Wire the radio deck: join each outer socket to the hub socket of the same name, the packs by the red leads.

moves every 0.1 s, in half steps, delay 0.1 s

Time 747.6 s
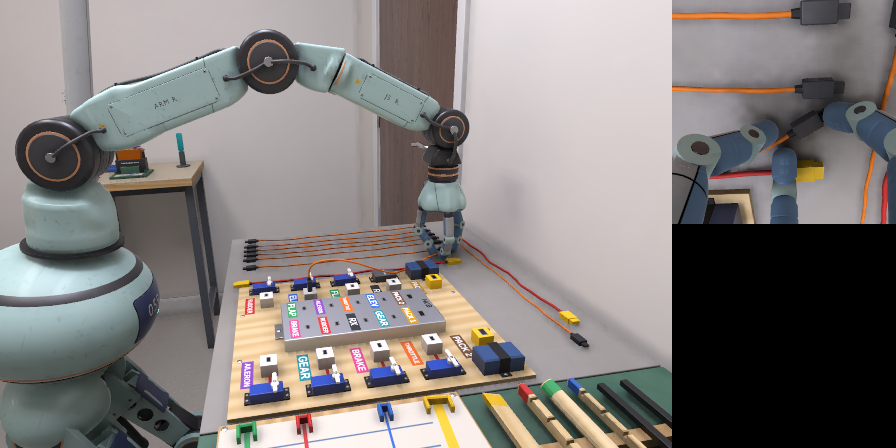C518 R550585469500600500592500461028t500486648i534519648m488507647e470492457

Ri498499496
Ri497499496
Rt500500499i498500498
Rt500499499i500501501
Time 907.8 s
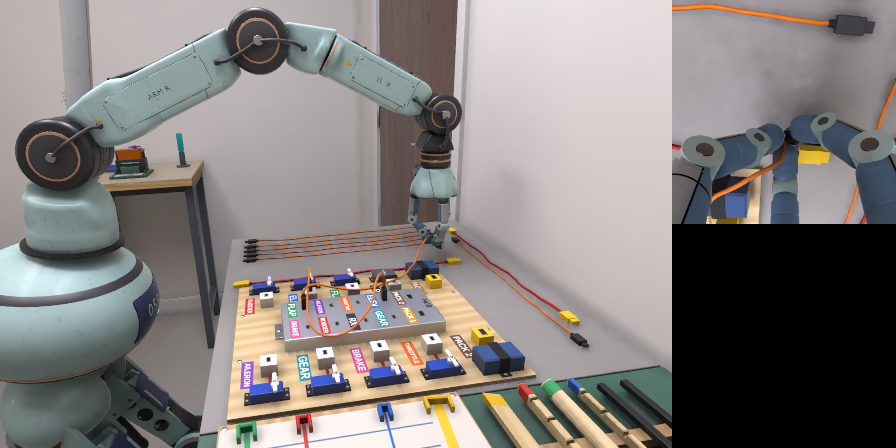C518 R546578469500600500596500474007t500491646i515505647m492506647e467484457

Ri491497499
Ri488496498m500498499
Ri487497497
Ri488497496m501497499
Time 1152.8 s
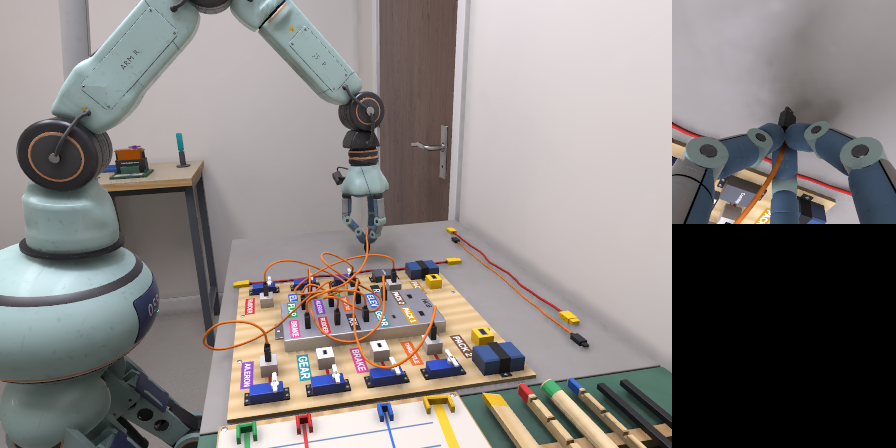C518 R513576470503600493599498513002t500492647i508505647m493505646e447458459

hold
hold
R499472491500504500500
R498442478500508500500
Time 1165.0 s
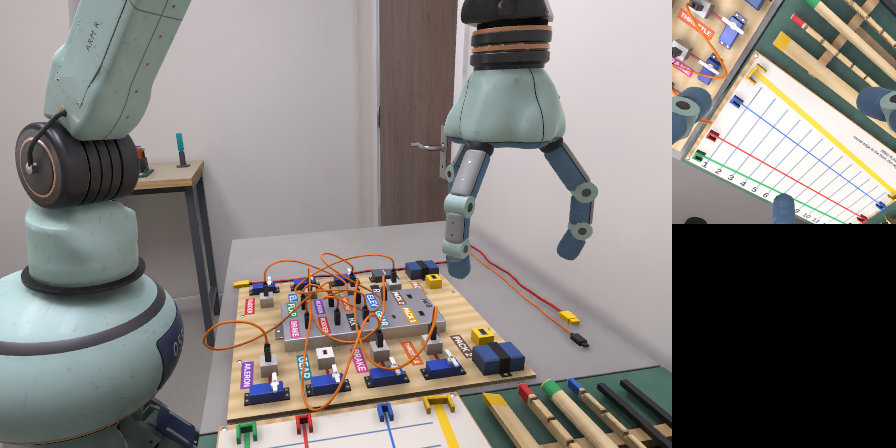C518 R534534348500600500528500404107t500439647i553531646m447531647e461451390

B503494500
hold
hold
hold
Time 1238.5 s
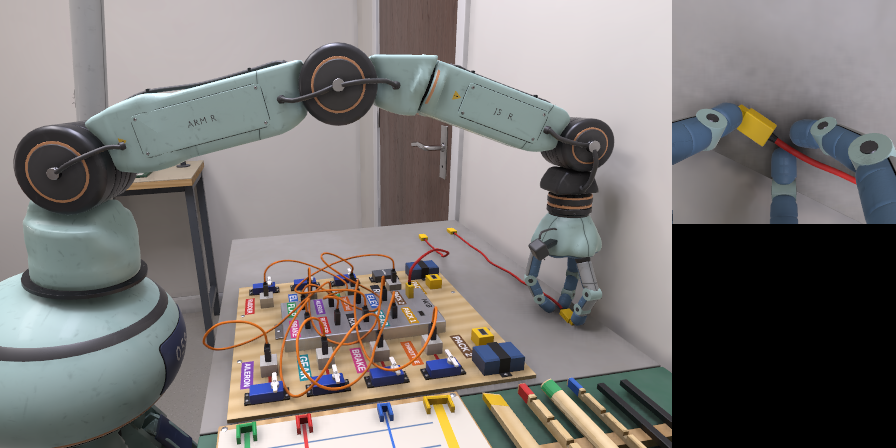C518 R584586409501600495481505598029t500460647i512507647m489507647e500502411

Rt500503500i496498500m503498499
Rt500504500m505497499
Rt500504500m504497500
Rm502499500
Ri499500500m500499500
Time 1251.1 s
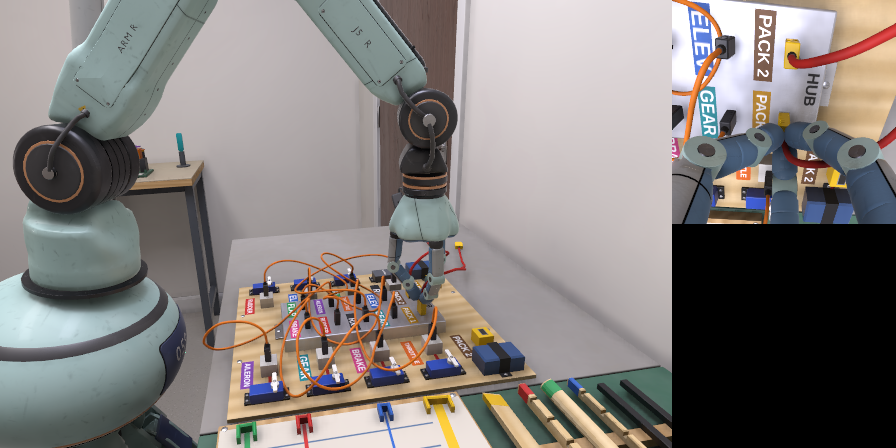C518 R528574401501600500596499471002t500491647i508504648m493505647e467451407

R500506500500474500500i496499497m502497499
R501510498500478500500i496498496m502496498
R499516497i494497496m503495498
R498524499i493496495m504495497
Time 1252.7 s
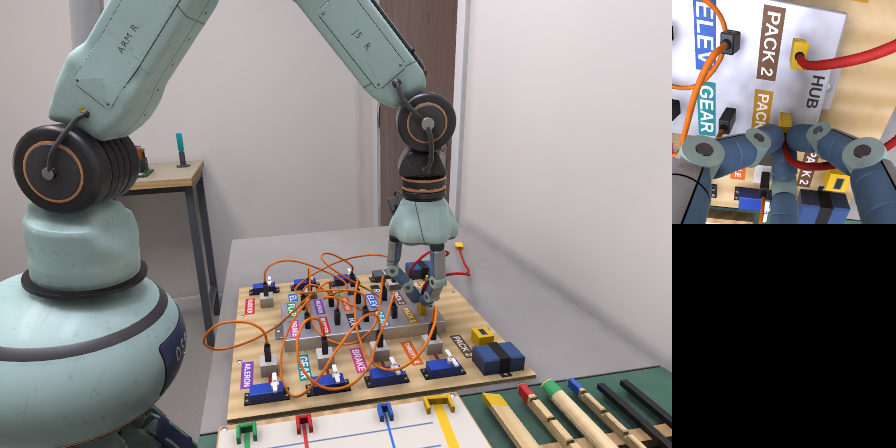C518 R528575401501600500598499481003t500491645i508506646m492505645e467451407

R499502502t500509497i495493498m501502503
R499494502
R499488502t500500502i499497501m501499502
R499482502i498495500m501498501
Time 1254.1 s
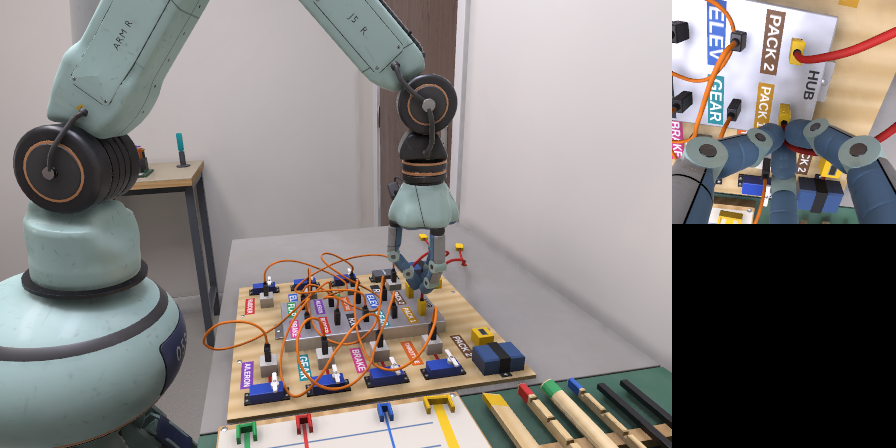C518 R528570401501600500598499481005t500491647i511504648m491505648e464449407

Ri509506499
Ri511507499
Ri512508500
Ri512507500
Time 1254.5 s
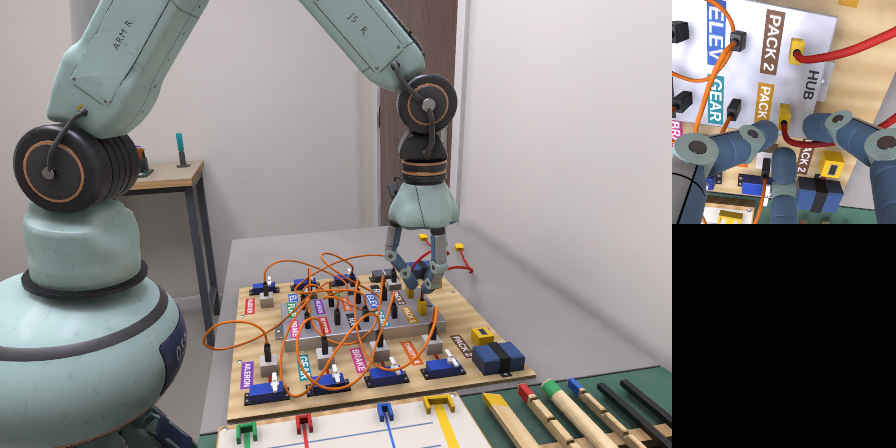C518 R528569401501600500598499481019t500486647i522512647m489507647e464449407

Ri508505500
hold
hold
hold
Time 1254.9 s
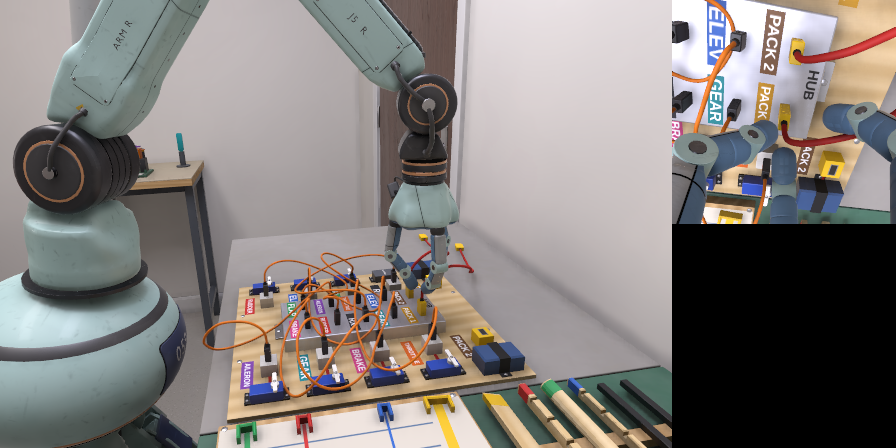C518 R528570401501600500598499481028t500486647i534519647m488507647e464449407

R500472500
R502442505499498502500
R507434535500492500500
R515444569502484501500
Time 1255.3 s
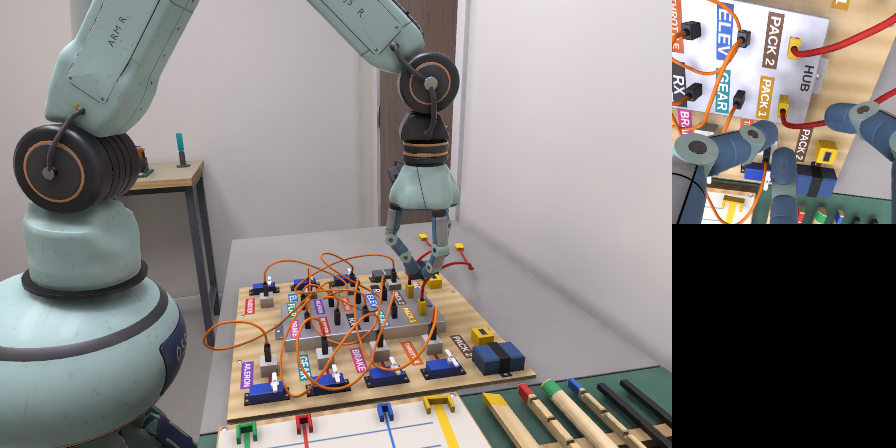C518 R528562402500600500598500482028t500486647i534520647m488507647e461447407

R522464591502478501500
R526484601502476501500
R527494606502474501500
R524500607502474501500
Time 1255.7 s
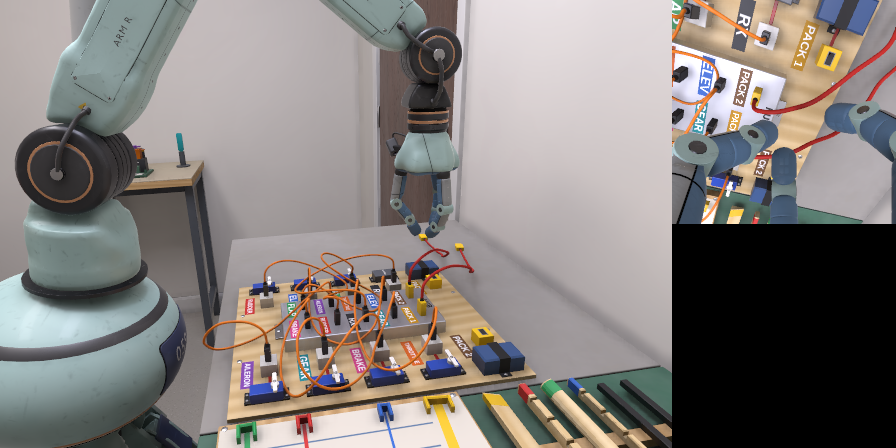C518 R533555422500600501600500498028t500486647i534520647m488507647e459446413

R524504607501474498500
R525508605503474499500
R525512605503474499500
R523516604503474499500
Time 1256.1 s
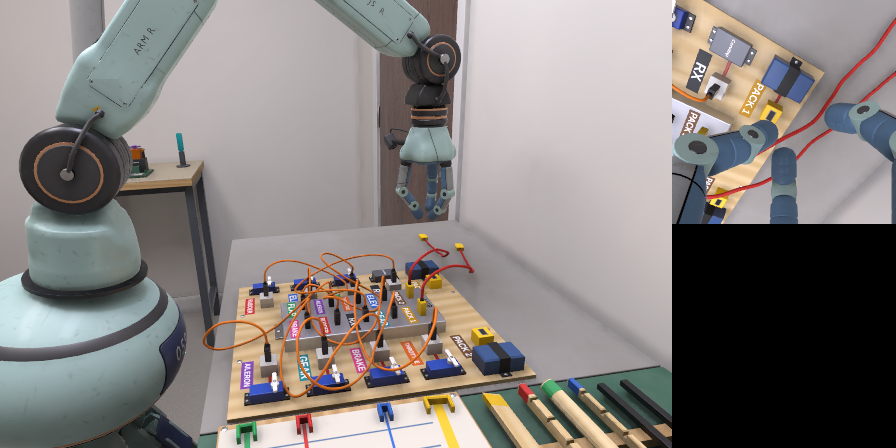C518 R538556446500600501598500518028t500486647i534520647m488507647e465451422

R524522602503476499500
R524526602503476499500
R522530600503476499500
R522534600503476499500
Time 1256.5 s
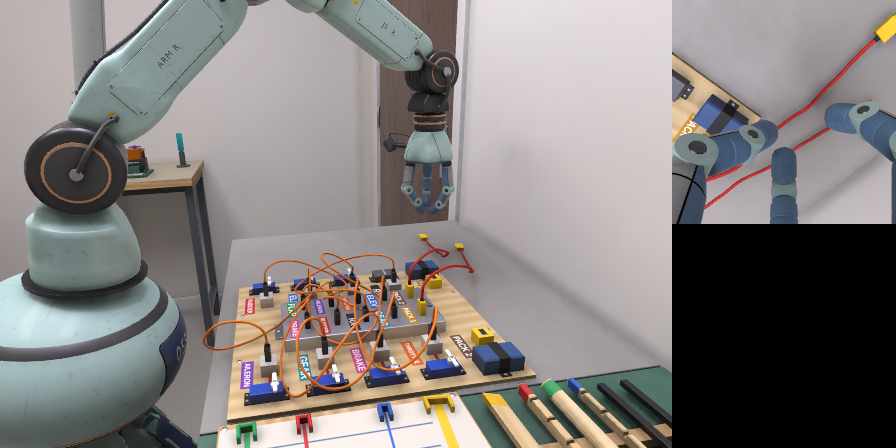C518 R543560468500600502593500536028t500486647i534520647m488507647e471459433

R522544595501476498500
R521552586501478498500
R515556564503484499500
R509552542503490499500
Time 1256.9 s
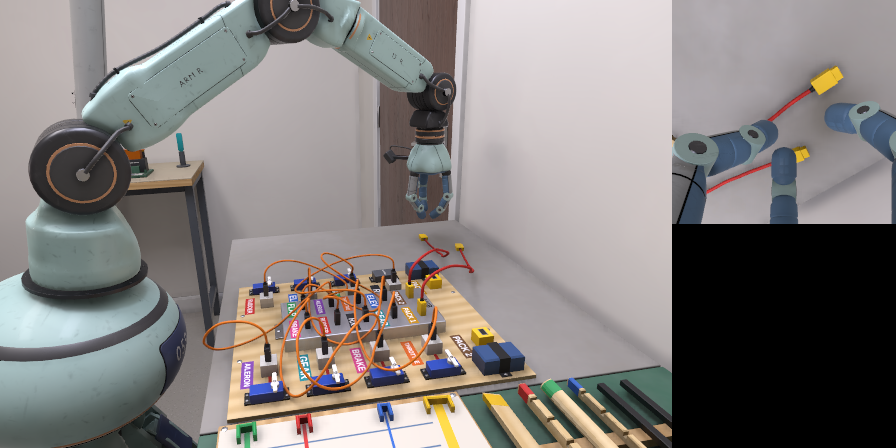C518 R547570488500600502586499552028t500486647i534520647m488507647e478473444

R504528517
R500510504
hold
hold
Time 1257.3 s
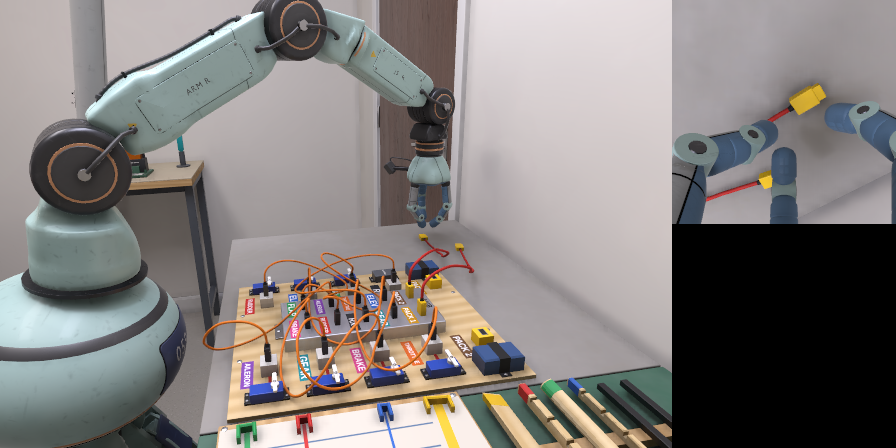C518 R548576492500600503584499554028t500486647i534520647m488507647e480479448

R499518502502494501500
R499536502502488501500
R499538502502490501500
R500530500503494499500
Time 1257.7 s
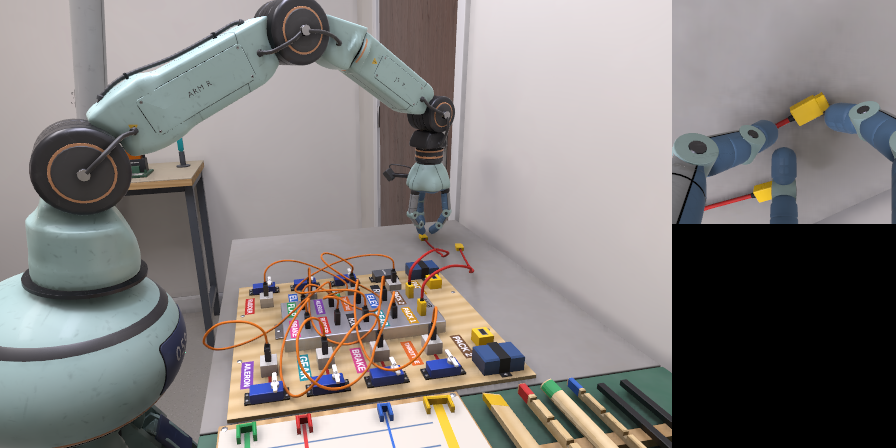C518 R548580492500600503582498557028t500486647i534520647m488507647e481481448

R500526500
R500522500
R500512500
hold
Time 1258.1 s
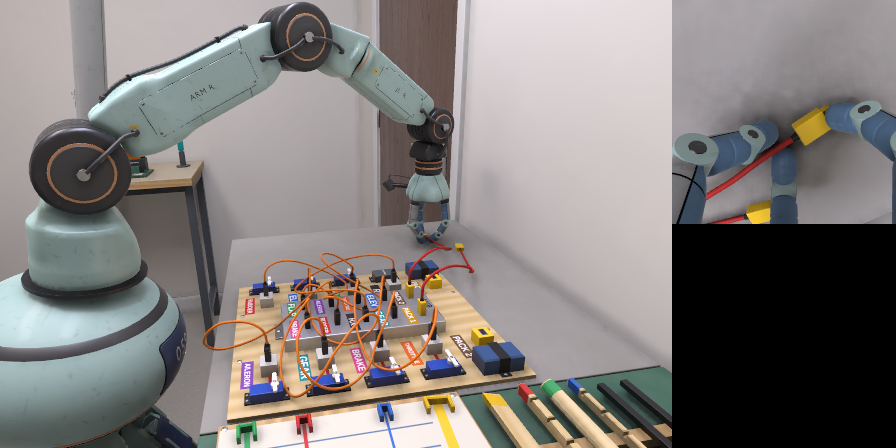C518 R548585492500600505580497560028t500486647i534520646m488507647e482483449

hold
hold
Ri499500502
Rt500504500m503498500
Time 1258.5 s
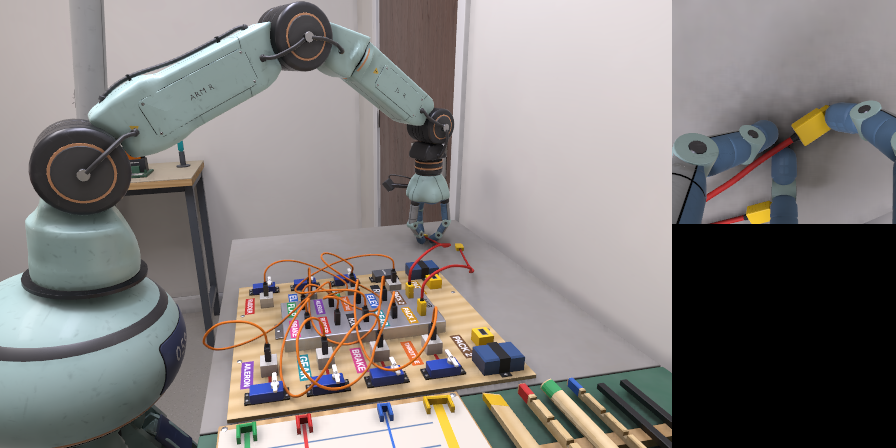C518 R548585492500600505580497560028t500486647i534520646m488507647e482483449

hold
hold
Rt500501499i499501500
Ri499501499
R500506500497500501500i499501498
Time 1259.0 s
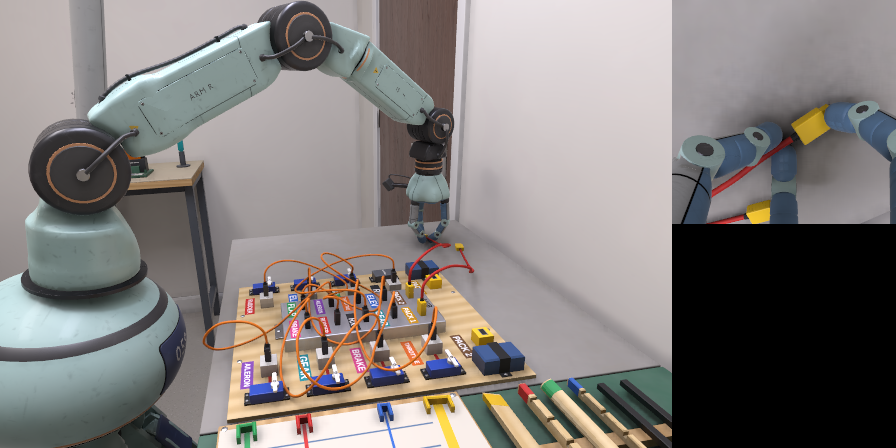C518 R548585492500600505580497560024t500490647i534520647m491505647e482483449

hold
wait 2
Ri499500501m501499499
Ri499500502m502499498
Ri499499503
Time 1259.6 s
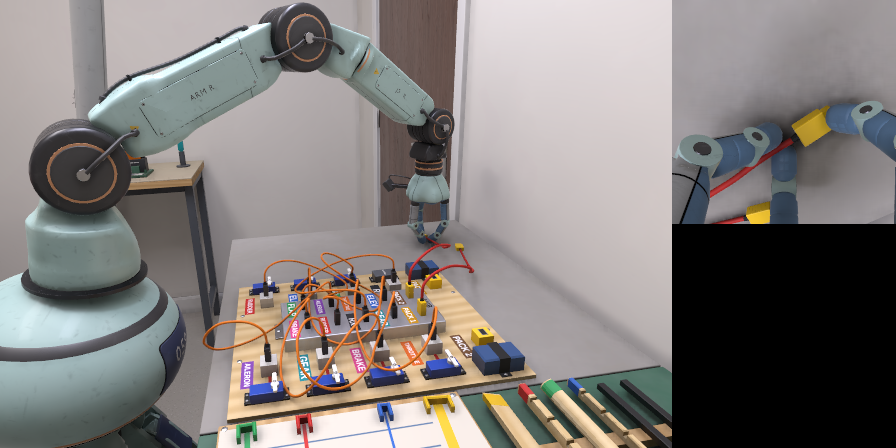C518 R548586492500600505580497560024t500490647i534520645m491505647e483484449

Ri498499503m501499499
R501504498i498499503
R501500498502502501500i499499502m500500501
R500492496506504500500
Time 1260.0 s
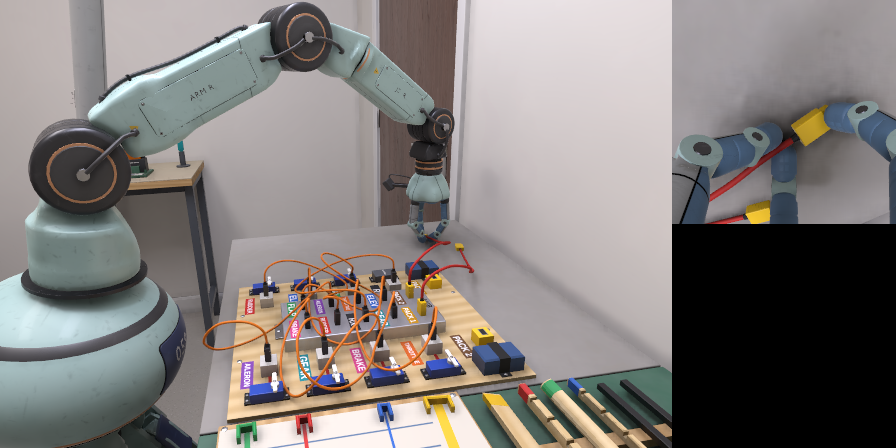C518 R548585492500600505580497560024t500490646i534519648m491505646e482483449

R500488494518506499500i500500498
R499486493538512498500i500501497
R499486491544514498500
R500490489537512500500i501501499
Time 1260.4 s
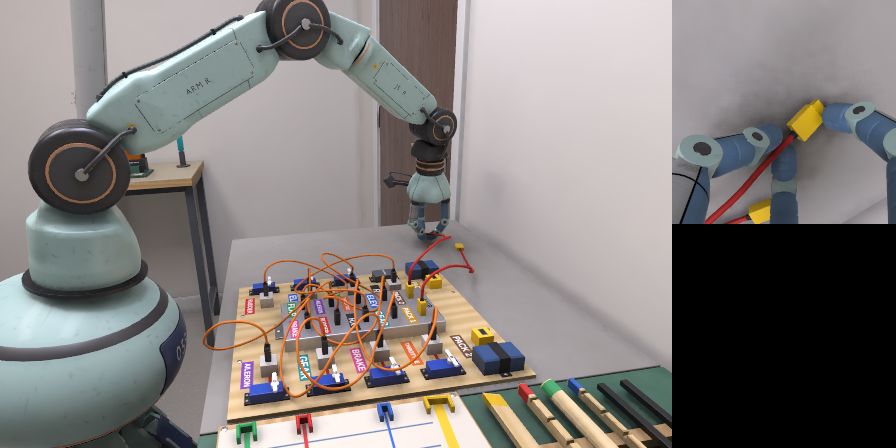C518 R547583492501598520583488554023t500490646i533519647m491505647e482478443

R501494492530510501500
R500496494530508501500
R500494496530508501500
R500494494530508501500
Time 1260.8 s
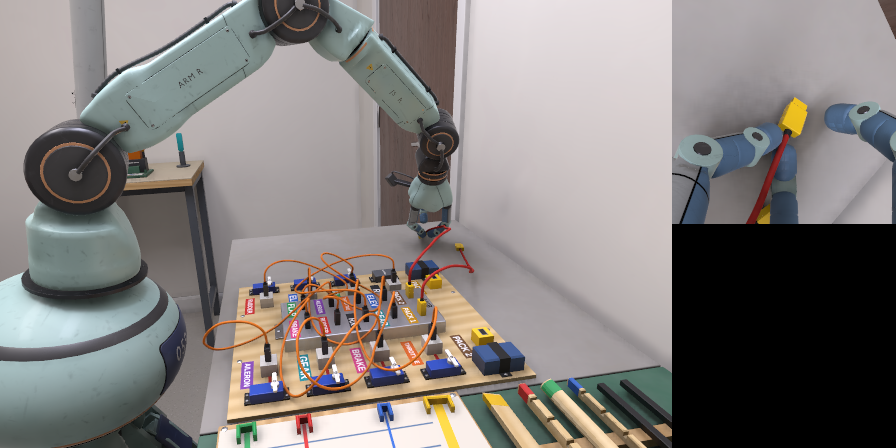C518 R547581491503590544587476543024t500490646i534520646m491505647e482474436

R500496494525506502500
hold
R500500500504502501500
hold
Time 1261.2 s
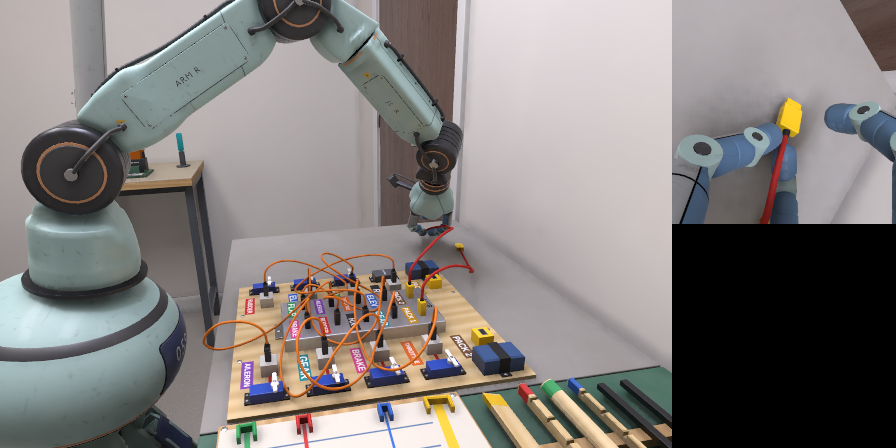C518 R548580491504581559589470535024t500490646i534520646m491505647e483473432

hold
hold
Rt500502500i489493501m502499499
Ri491495503
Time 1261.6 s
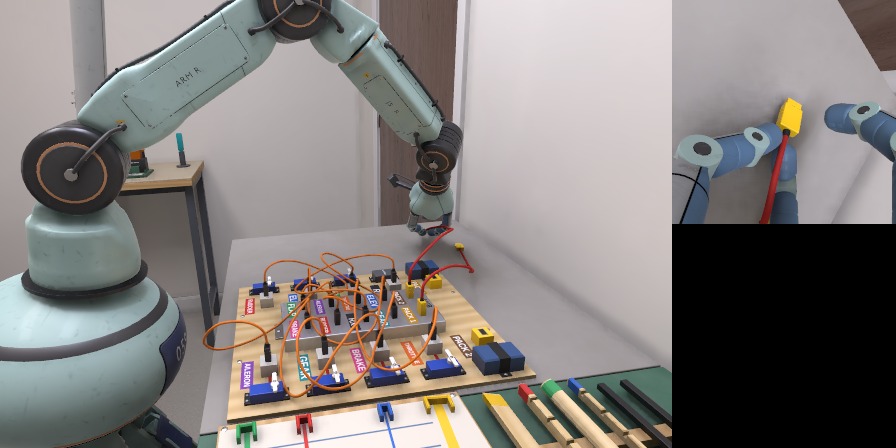C518 R548580491504581559589471534024t500490646i534520646m491505647e483473432

Ri491495503
Ri491495502m501499500
Ri488493500
Ri487492499
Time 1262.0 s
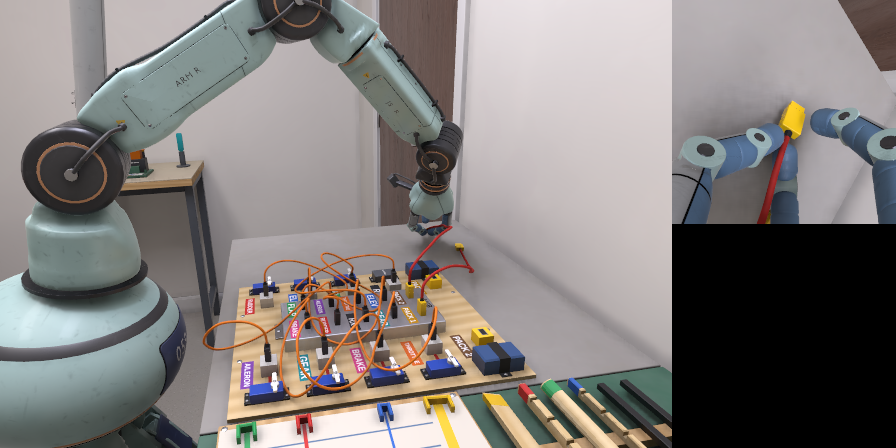C518 R548580491504581559589471534015t500491647i524514650m492506647e483473432

Ri486492497
hold
hold
hold
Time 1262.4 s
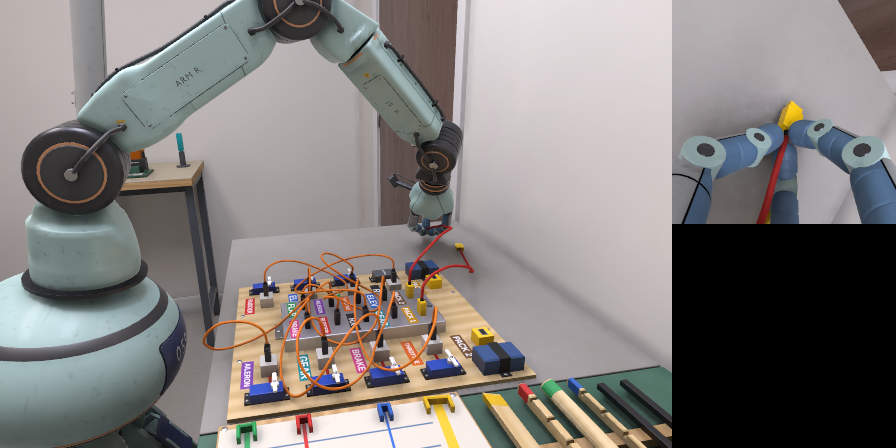C518 R548580491504581559589471534004t500491647i509506648m492505647e483473432

hold
hold
hold
R501472492499502502500
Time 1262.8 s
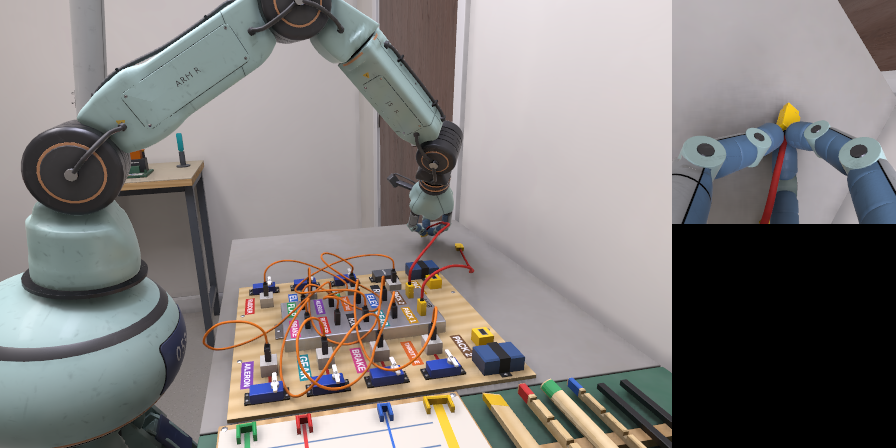C518 R548580491504581559589471534003t500491647i509505648m492505647e483473432

R500440483498506506500
R499420470496512511500
R501414455491516516500
R503418439488522519500
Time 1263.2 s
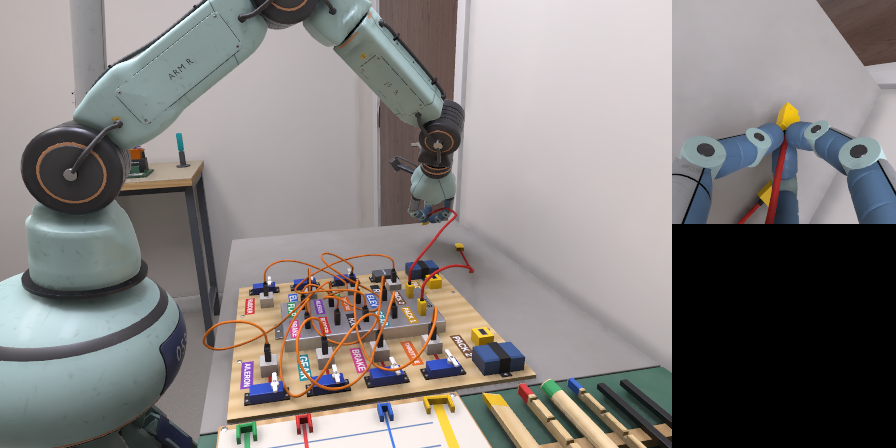C518 R547569487503582557592475531003t500491647i509505648m492505647e479467429

R502430425487526523500
R500454414485532526500
R501476406482536527500
R503490402480538529500
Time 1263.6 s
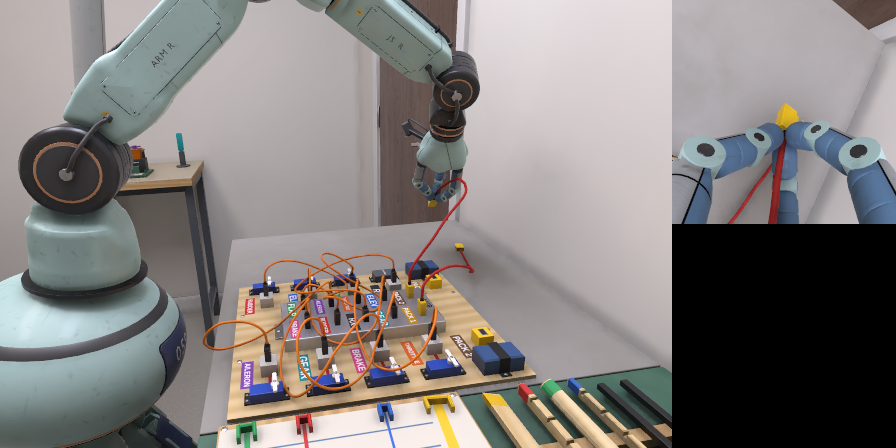C518 R548555471500588548599493513003t500491647i509505648m492505647e474459423

R502496399478540528500
R502500399477540525500
R502500399478542523500
R502500399476542523500
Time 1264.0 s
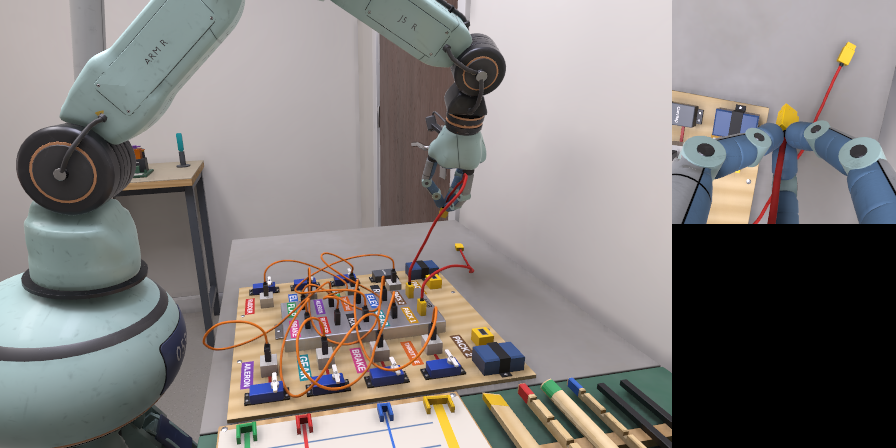C518 R548553448494594534598513483003t500491647i509505648m492505647e474458417

R502500398475542520500
R501500397475542518500
R500500399474542517500
R502500399472544515500
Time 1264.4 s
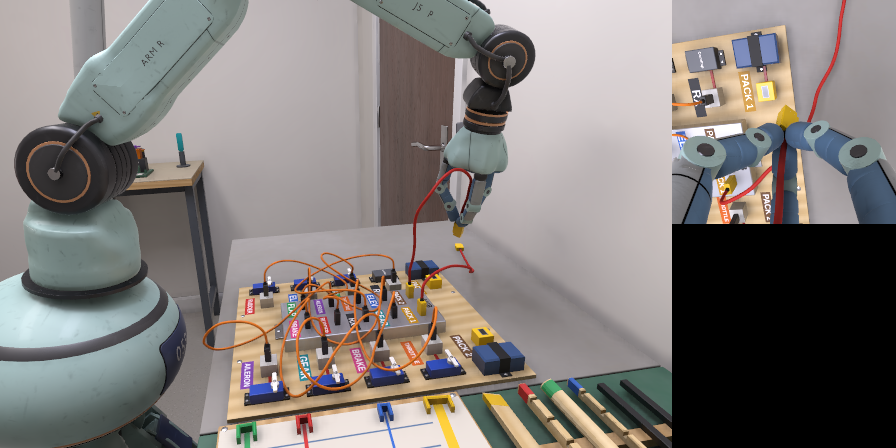C518 R549553426488597520584521450003t500491647i509505648m492505647e476460411

R504502400473544513500
R501510401473542513500
R500522403472540510500
R501542412474538507500
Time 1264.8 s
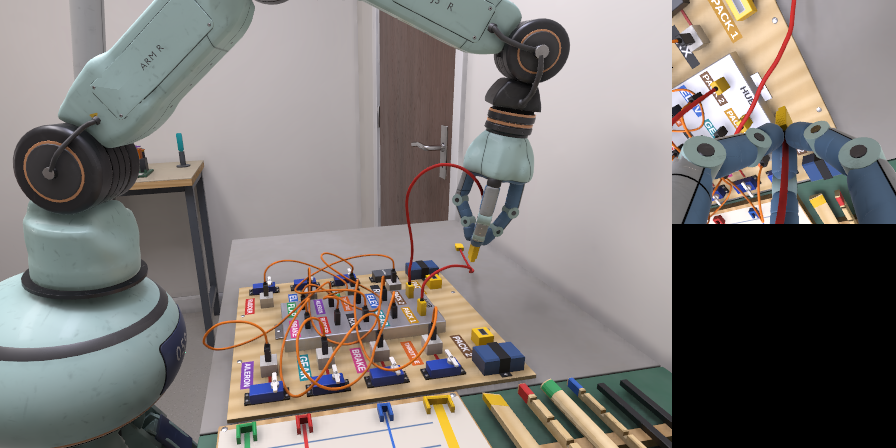C518 R549554403482598506561516422003t500491647i508505648m492505647e479463406

R501558423476534506500
R500562446483522504500
R500556468488512502500
R501534487
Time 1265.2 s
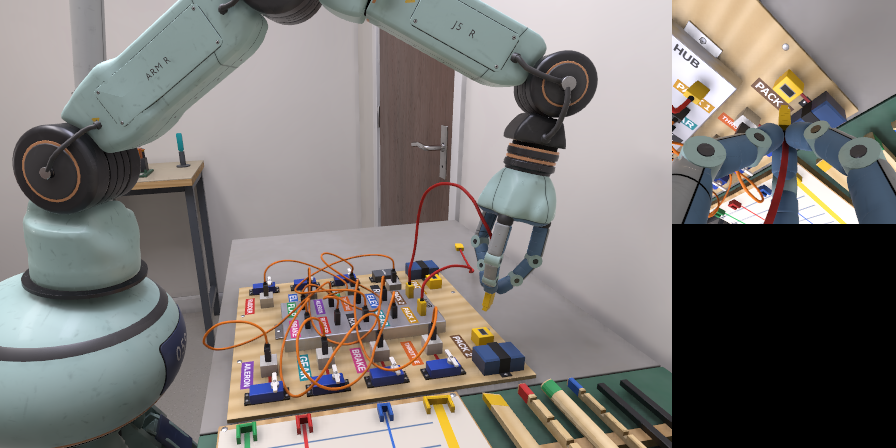C518 R549565386478597495539504408003t500491647i509505648m492505647e485470401

hold
hold
hold
R500500500
R494502504501500492500
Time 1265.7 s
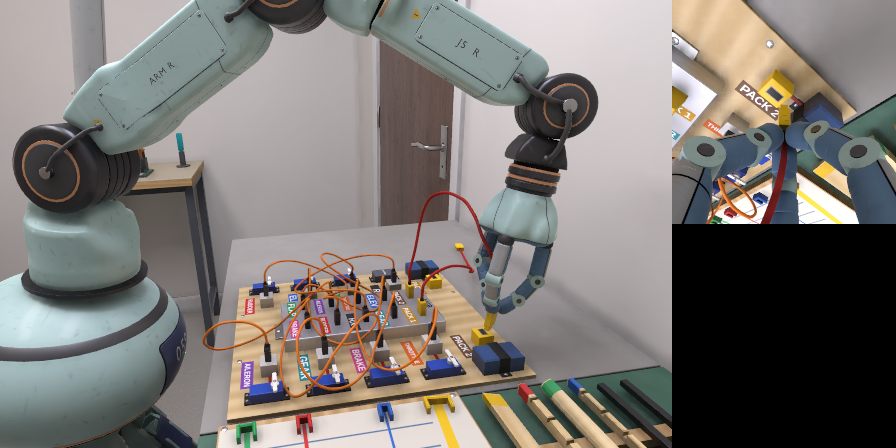C518 R549569385477597493538502407003t500491647i509505648m492505647e486472401

R484502513503500475500
R479502515504500469500
R483508510502500475500
R493516508504500484500
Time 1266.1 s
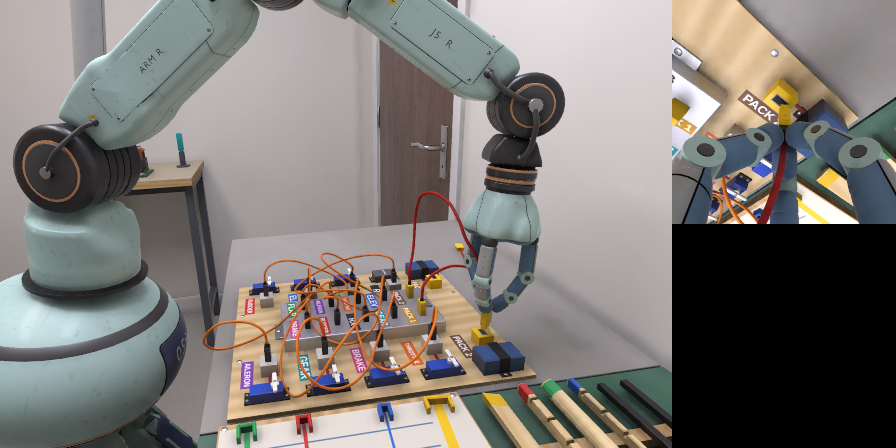C518 R547570387491599494538498407003t500491647i509505648m492505647e479463401

R500520504508500490500
R502518501509500495500
R500518500505500498500
R500522500t500501500i497497498m501499499
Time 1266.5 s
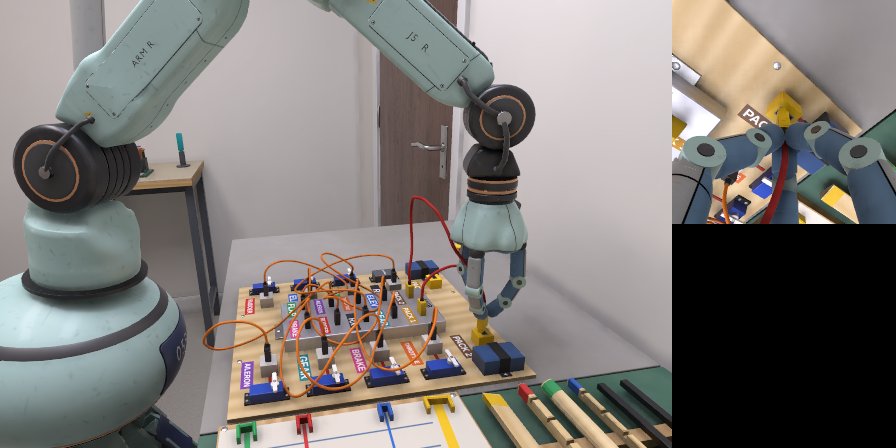C518 R547573388500600499538499407002t500491646i508505647m492505647e477461401

R499528502i496496498m502498499
R499530502t500502501i495495497m502497499
R497530501i494493497m503496500
R497526501i494492497m503495501
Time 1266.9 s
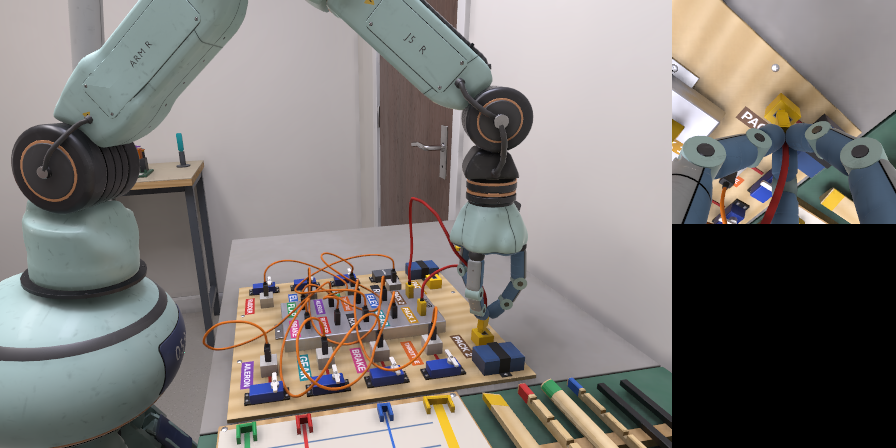C518 R547574388502600499538499407002t500492646i508506647m493505646e477461401

R497518501t500502501i493490496m504494501
R497512501
R499506502t500502498i499499499m500501499
R500498500t500504495m499503498
